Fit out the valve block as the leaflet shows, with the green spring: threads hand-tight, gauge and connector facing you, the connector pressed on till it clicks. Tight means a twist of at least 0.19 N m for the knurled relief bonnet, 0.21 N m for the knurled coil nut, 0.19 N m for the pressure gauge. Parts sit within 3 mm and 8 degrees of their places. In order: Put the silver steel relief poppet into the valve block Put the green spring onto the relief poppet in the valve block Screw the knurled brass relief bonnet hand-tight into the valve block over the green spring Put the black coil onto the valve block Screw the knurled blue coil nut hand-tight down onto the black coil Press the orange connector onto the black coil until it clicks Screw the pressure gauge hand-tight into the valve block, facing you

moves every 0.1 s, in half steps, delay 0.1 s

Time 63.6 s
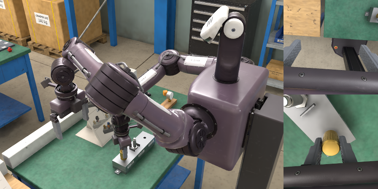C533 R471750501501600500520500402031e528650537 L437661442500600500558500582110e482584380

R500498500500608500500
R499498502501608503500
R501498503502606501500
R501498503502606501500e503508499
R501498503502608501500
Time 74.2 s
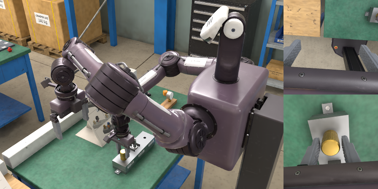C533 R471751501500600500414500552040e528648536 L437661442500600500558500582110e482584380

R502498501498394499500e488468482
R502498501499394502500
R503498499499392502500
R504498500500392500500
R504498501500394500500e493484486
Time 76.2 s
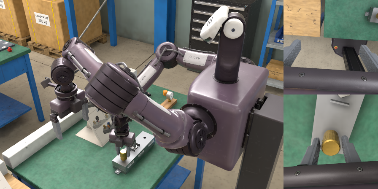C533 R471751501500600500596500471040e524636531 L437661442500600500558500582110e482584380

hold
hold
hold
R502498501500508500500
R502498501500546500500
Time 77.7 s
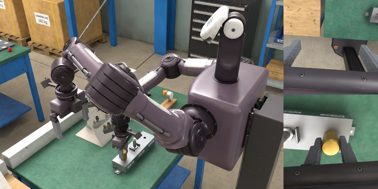C533 R471751501500600500441500419032e530655537 L437661442500600500558500582110e482584380

R502498501502608501500
R502498501500608500500e498508495
R502498501500606500500
R502498501500606500500e497500497
R502498501500608500500e497498497
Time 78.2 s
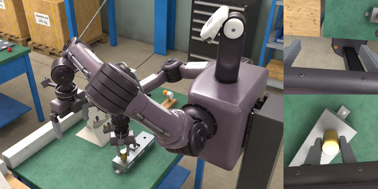C533 R471751501500600500400500499032e531658538 L437661442500600500558500582110e482584380

R502498501500608500500e499500497
R502498501500608500500e494500493
R504498501500606500500e497500497
R504498501500606500500e495496496
R504498501500608500500e494502493
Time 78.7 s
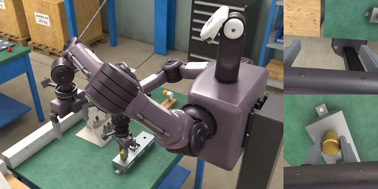C533 R471751501500600500458500591032e531658538 L437661442500600500558500582110e482584380

R502498501500608500500e496500494
R502498501500608500500
R502498501500598500500
R502498501500560500500
R502498501500522500500
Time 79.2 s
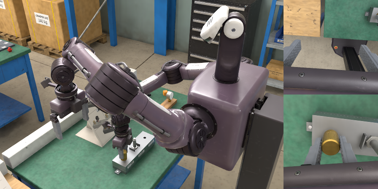C533 R471751501500600500550500586032e532661538 L437661442500600500558500582110e482584380

hold
hold
R502498501500498500514
R502498501500498500508
hold
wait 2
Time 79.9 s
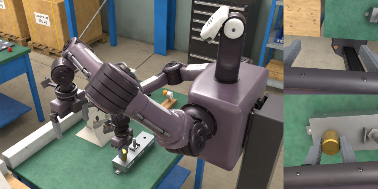C533 R471751502500600500554500584041e532661538 L437661442500600500558500582110e482584380

hold
R504498500500492500500
R504498500500456500500
R504500500500420500500e489476496
R503498499500404500500
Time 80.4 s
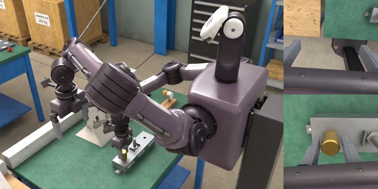C533 R471751502500600500533500594040e531659538 L437661442500600500558500582110e482584380

R502498501500402500500
R504498501500402500500
R504498501500402500500e490474494
R504498500500402500500
R503498499500402500500
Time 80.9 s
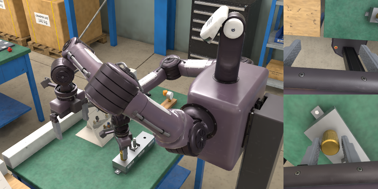C533 R471751502500600500443500582040e528651537 L437661442500600500558500582110e482584380

R502498501500400500500e491470490
R504498501498402499500
R504498500498402499500
R503498499499402502500e488472487
R502498501499402502500
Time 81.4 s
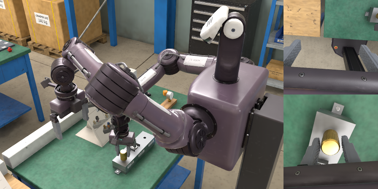C533 R471751501501600500400501500040e526643534 L437661442500600500558500582110e482584380

R504498501500402500500
R504498500500402500500
R502498501500402500500
R502498501500402500500e495494491
R502498501497402501500e500502500
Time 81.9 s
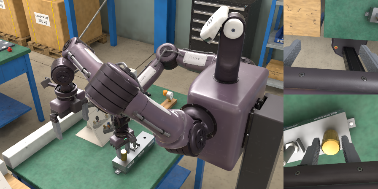C533 R471751501501600500434501424040e524637531 L437661442500600500558500582110e482584380

R504500501497402501500e500502500
R504498501500402500500e498506499
R504498501500402500500e498504495
R503498499500400500500e496498494
R503498499499400502500e498498495
